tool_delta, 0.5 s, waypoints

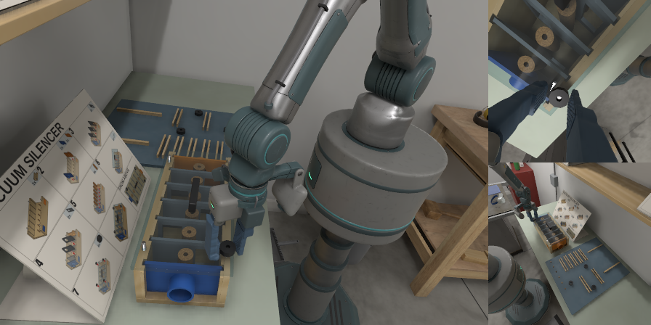R 54 494 409, 0 100 -1, 92 1 40, 38. Base. Camera 621, 8 58 81, 99 -14 0

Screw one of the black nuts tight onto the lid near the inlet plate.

R515490500500500364500 B500500500
